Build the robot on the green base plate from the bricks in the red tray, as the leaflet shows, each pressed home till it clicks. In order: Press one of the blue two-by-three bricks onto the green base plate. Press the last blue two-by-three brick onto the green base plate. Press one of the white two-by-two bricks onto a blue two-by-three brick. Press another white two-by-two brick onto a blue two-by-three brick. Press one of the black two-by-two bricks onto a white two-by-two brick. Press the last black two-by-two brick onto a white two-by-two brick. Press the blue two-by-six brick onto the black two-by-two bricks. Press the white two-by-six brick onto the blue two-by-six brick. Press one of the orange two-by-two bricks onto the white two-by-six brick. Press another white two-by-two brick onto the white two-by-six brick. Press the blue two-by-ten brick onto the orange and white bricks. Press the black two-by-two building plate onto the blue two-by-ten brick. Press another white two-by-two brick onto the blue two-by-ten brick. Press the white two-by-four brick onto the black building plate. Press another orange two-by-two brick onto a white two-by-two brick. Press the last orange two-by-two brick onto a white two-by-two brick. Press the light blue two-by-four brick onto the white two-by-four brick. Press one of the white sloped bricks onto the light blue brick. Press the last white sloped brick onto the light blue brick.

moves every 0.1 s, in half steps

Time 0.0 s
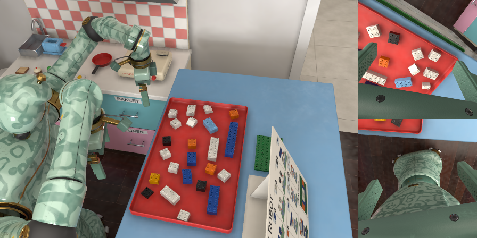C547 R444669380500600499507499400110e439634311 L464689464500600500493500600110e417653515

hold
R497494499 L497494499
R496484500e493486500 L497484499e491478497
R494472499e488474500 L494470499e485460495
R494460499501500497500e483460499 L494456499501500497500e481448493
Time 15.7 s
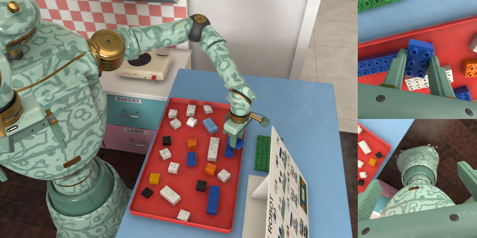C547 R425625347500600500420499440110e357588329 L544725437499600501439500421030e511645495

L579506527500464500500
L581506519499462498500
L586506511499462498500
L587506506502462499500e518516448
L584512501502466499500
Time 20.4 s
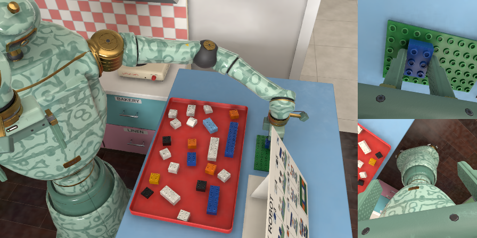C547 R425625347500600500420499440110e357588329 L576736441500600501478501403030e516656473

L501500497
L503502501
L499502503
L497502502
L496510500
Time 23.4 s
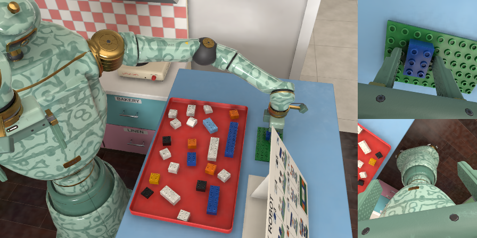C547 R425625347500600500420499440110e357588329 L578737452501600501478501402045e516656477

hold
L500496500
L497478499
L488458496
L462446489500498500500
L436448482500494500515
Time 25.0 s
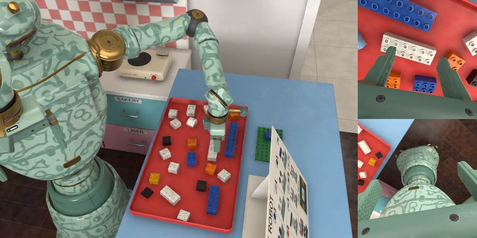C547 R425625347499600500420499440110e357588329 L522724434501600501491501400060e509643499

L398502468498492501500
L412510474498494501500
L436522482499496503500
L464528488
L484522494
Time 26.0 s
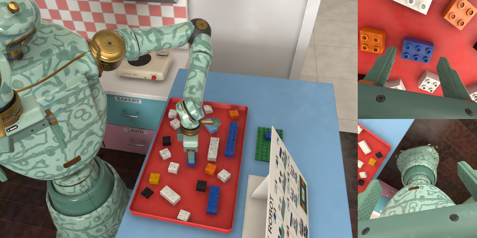C547 R425625347500600500420499440110e357588329 L502729428500600500496500400060e511648494

L497534502e506508487
L498534501
L500526500
L498518501
hold
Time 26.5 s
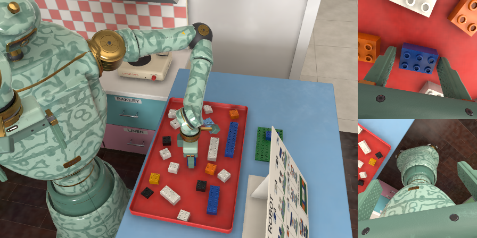C547 R425625347500600500420499440110e357588329 L502737428500600501496501400060e512651491

hold
hold
L500498500499500498460
L500500500500500500460
L498500501500500500460
L498500501500500500490
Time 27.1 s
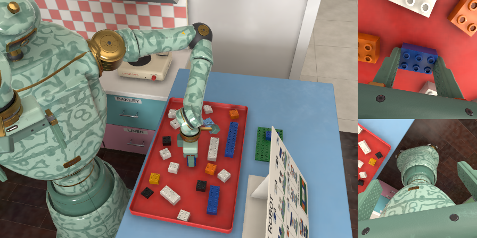C547 R425625347500600500420499440110e357588329 L502737428500600501496501400046e512651491

L500488500500500500490
L501466502500500500490
L508446502500494500500
L518436502500482500500
L537442505500470500500
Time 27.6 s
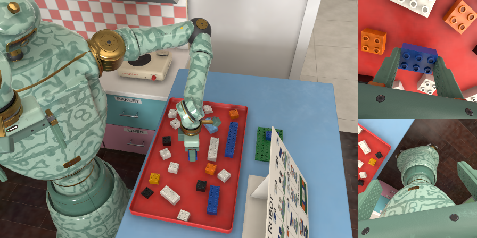C547 R425625347500600500420499440110e357588329 L504728428500600500501500400046e511647494

L554464506500464500500
L566484507500460500500
L570496509500460500500
L573502510500460500500
L572504508500460500500
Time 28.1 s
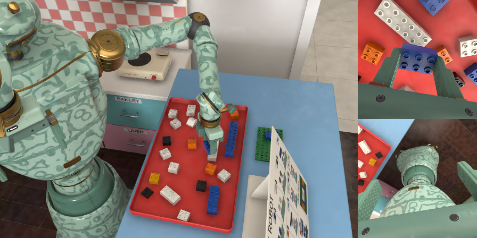C547 R425625347500600500420499440110e357588329 L520723430500600500535500406046e510644497

L572504508502460499500
L572504508501460497500
L574504507499460498500
L571504507499462498500
L572504508500460500500
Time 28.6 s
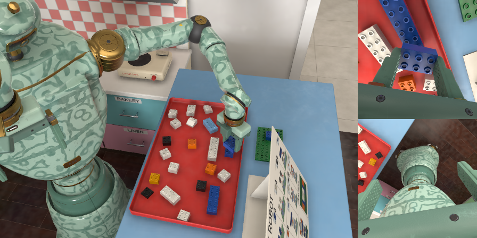C547 R425625347500600500420499440110e357588329 L539724432500600500566500425046e511646494

L572504508502460499500
L572504508501460497500
L570506509501462497500
L572506508500460500500
L572504508500460500500
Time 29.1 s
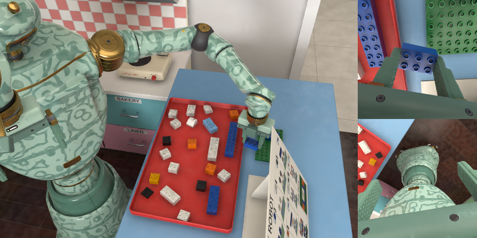C547 R425625347500600500420499440110e357588329 L558726434499600501588501453046e514650486

L571506507501462497500e512510456
L569512508501464497500
L561522506501474497500
L541532504501486497500
L523530502
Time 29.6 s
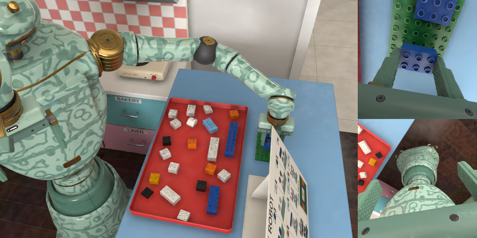C547 R425626347500600500420499440110e357588329 L574731436500600501598500478046e516654474

hold
L501502502500502500500
hold
hold
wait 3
L499498498
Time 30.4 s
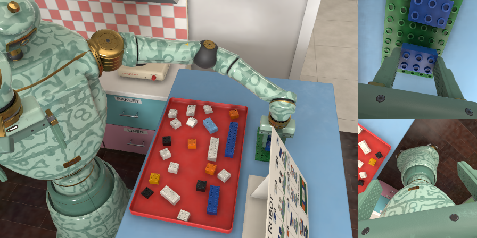C547 R425625347500600500420499440110e357588329 L575733436500600501597500478046e516656472

hold
hold
hold
L500506500
L500514500
L498516501
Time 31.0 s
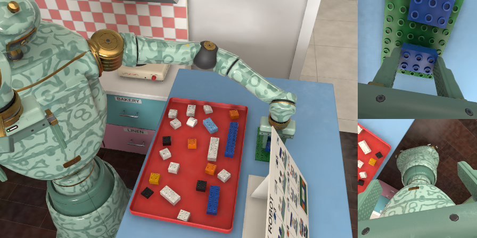C547 R425625347500600500420499440110e357588329 L575733436500600501597500478046e516656471

L498512501
L499506498
L500502496
L500500500
L500500504
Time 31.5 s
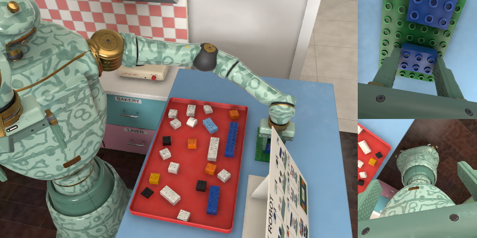C547 R425625347500600500420499440110e357588329 L575736436500600501597500478046e516657470

L500502504
L498502501
L497510499
L498516501
L498522501
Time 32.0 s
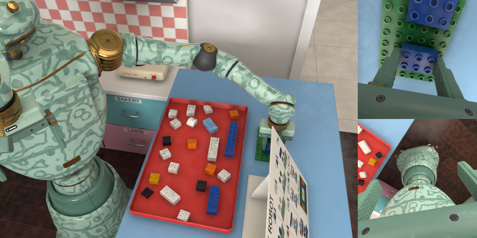C547 R425625347500600500420500440110e357588329 L575736436501600501597499478046e516658470

L498528501
L498524501
L498522501
L498514501
L498504501
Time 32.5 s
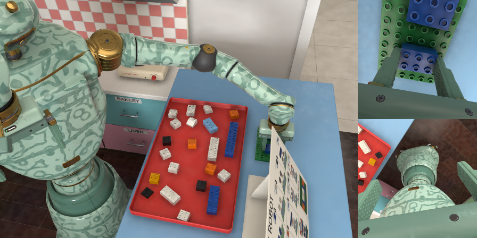C547 R425625347500600500420500440110e357588329 L575736436501600501597499478046e516658470

L498502501
hold
hold
hold
L498502501501500502511
hold
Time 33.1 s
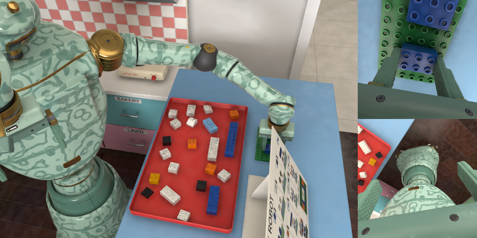C547 R425625347500600500420499440110e357588329 L575736436501600501597499478046e516658470

hold
hold
L499494498
L494476499
L487454499
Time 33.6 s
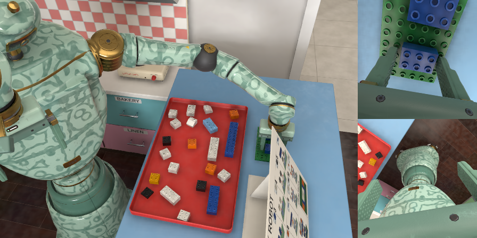C547 R425625347500600500420499440110e357588329 L574735436500600501597500477057e516657471

L458444498500502500500
L427448495500504500487
L402468492500504500500
L388486489498504501500
L382496483498506501500
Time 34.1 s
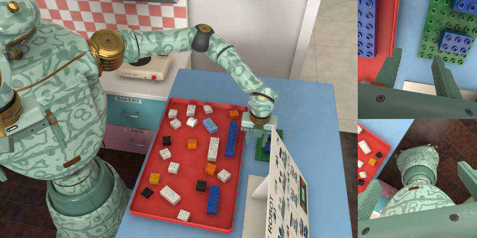C547 R425625347500600500420499440110e357588329 L556725434501600501597499475044e514649488

L382496476499506503500
L392496455499506503500
L403498431
L417498416499504503500
L426496407499506503500e520524435
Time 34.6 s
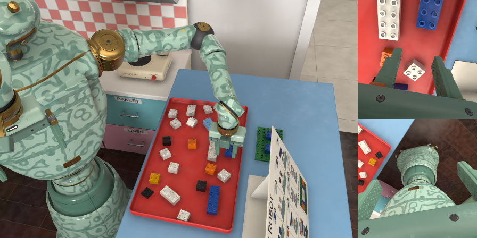C547 R425625347500600500420499440110e357588329 L530725420501600501596499471044e514650487

L429494405499506503500
L428496404500506500500
L426496405500506500500
L429496405498506501500
L429496405498506501500
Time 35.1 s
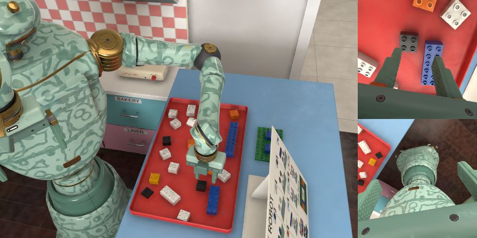C547 R425625347500600500420499440110e357588329 L512724395500600500594500466044e517657466

L430498407
L434502412500504500500
L441508419498504501500
L457520444498504501500
L475528469
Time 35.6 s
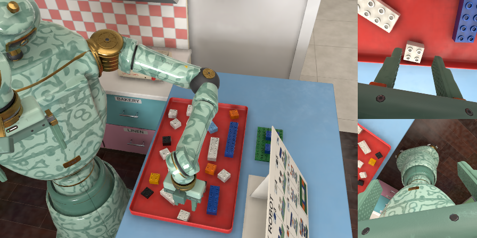C547 R425625347500600500420499440110e357588329 L496726374500600500593500462044e514663443

L490522488
hold
hold
hold
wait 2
L499500503
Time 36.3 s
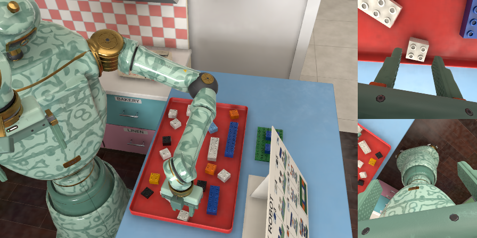C547 R425625347500600500420499440110e357588329 L495729373500600500593500462044e513664441

hold
hold
hold
L500512500502502499500e500498496
L500528500
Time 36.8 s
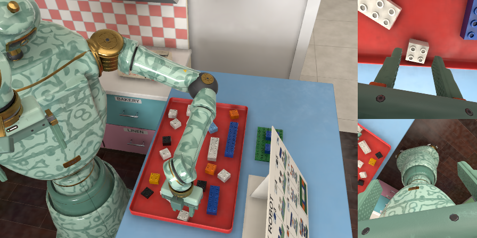C547 R425625347500600500420499440110e357588329 L495731373500600501592500461044e513664441

L500534500
L498534501
L498526501
L500516500
L500506500
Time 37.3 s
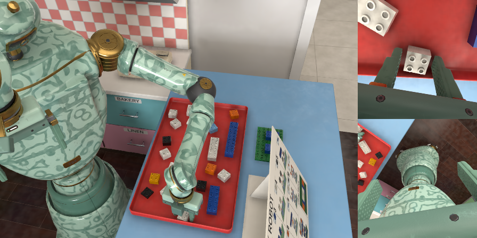C547 R425625347500600500420499440110e357588329 L495737373500600501592500461044e511668441

hold
hold
L499500503500500500460
L499500503500500500460
L500498500500500500470
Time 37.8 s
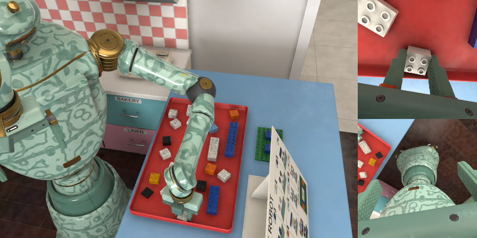C547 R425625347500600500420499440110e357588329 L495737373500600501592500461030e511668441

L500498500
L500488500
L499468503
L505444508
L514428522
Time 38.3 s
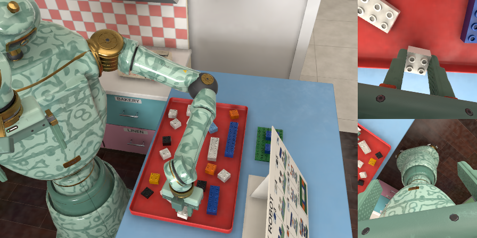C547 R425625347500600500420499440110e357588329 L496731373501600500592500461030e513665442

L531434544500498500500
L547458569502496499500
L561482587503494501500
L563494590501494502500
L564498592500494500500
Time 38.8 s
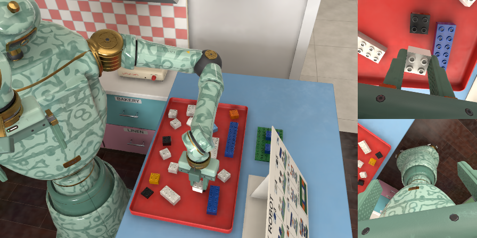C547 R425626347500600500420499440110e357588329 L509722393500600501594500465030e517657461

L562500593500494500500
L562500593502494499500
L562500593
L564500592502496499500
L563500590500494500500
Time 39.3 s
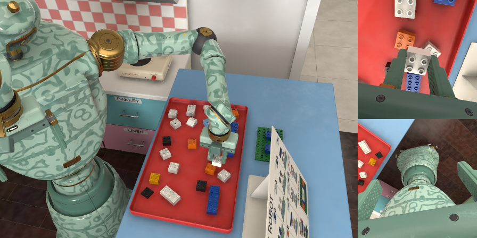C547 R425625347500600500420500440110e357588329 L526722417500600501595500469030e515651483

L566500588500494500500
L574498581500494500500
L586500566502494499500
L599500546
L604500528501496497500
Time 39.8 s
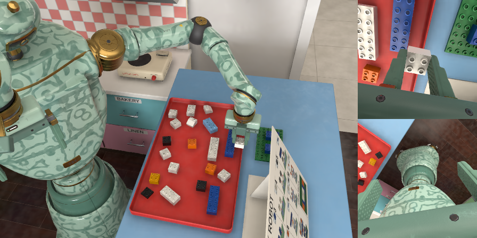C547 R425625347500600500420499440110e357588329 L547722434500600501596501473030e512646493

L608500516499494498500
L606502510499494498500e520514446
L598510508
L578518507501498497500
L547528503
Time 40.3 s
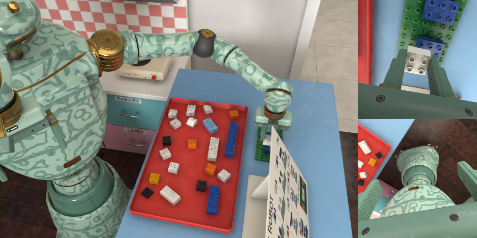C547 R425625347500600500420499440110e357588329 L571725437499600501597501477030e516651480

L524526501
hold
hold
hold
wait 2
L499500498
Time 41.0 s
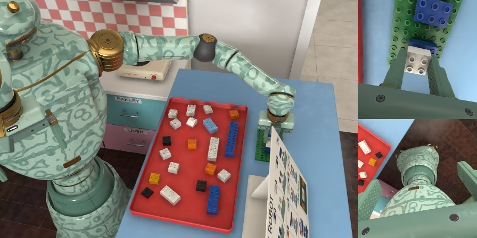C547 R425625347500600500420499440110e357588329 L573727437500600501597500477030e516653477

hold
hold
hold
L500508500500498500500
L500516500
L499518498
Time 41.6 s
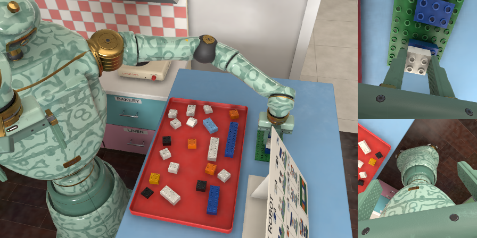C547 R425625347500600500420499440110e357588329 L573729437500600501598500478030e516654476

L498512497
L498506501
L499500506
L498502504
L499502498
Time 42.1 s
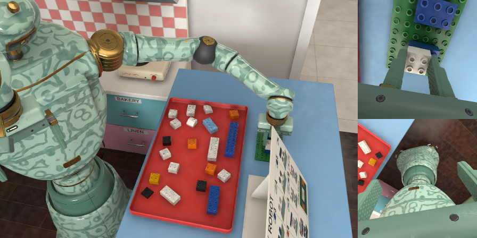C547 R425625347500600500420499440110e357588329 L573731437500600501598500478030e516654476

hold
L500504500
L499514503
L499522503
L499522503
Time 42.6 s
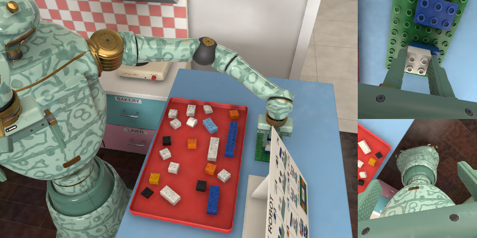C547 R425625347500600500420500440110e357588329 L573732437500600501598500478030e516655475

hold
L501510502
L501504502
L499502503500500500500
hold
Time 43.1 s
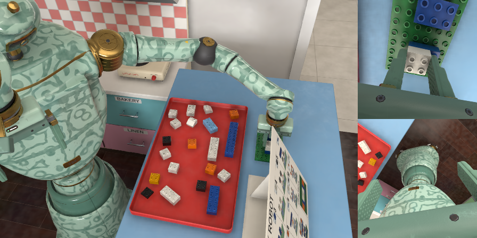C547 R425626347500600500420499440110e357588329 L573732437500600500598500478030e516655475

hold
L501502502500500500511
hold
L500500500
hold
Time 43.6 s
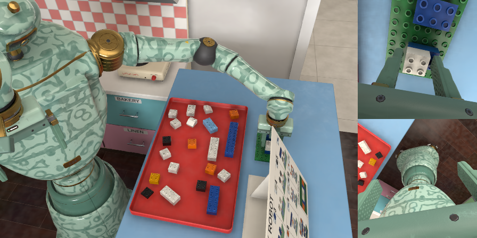C547 R425625347500600500420499440110e357588329 L573732437500600501598500478041e516655475

L498494501
L496478500
L487460499500502500500
L463450495500512500500
L437452491500522500500
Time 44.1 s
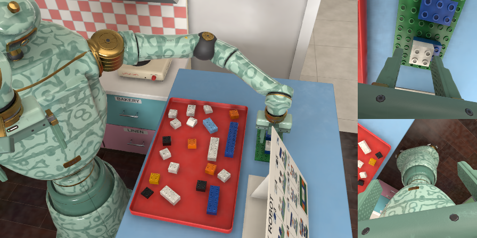C547 R425625347500600500420499440110e357588329 L570725436501600501597500475041e516651480

L414470484500528500500
L400488474499530503500
L397502462499532503500
L401504447499532503500
L412504431498532501500
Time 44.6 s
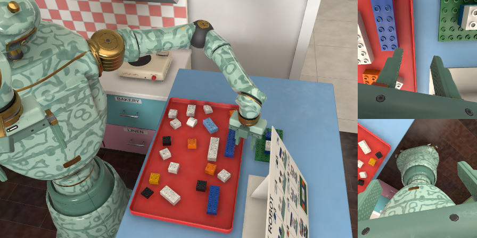C547 R425625347500600500420499440110e357588329 L546722428501600500587500450041e513648489

L423504418498530501500
L436510420501528502500
L446516430501526502500
L461526451498520501500e508514461
L478530474498510501500
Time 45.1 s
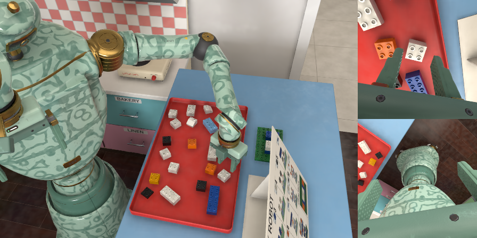C547 R425625347500600500420499440110e357588329 L531726410500600500573500431041e516653478

L492520491500504500500
hold
hold
hold
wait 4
L497512502
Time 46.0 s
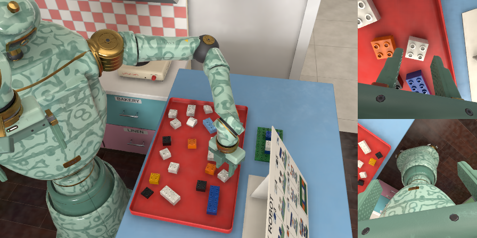C547 R425625347500600500420499440110e357588329 L530729409500600500571500430041e516653476

L497526502502502499500
L497534502
L498534501
L500526500
L500516500
